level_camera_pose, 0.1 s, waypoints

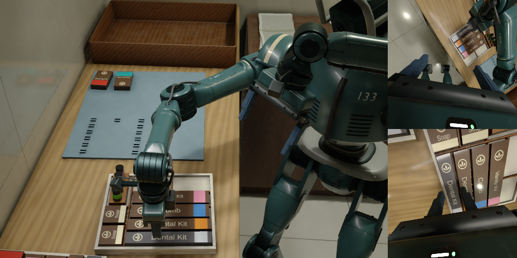R -91 870 734, 0 99 12, -1 -12 99, 40. L 144 607 758, -32 95 -6, -66 -17 73, 110. Base. Camera 956, 0 62 78, 100 0 0
R477717434500599512499488599040 L536652440468595494434483573110 B500500500

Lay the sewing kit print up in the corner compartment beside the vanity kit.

R477718434500599511499489599040 L536652440469595494434483573110 B474484500
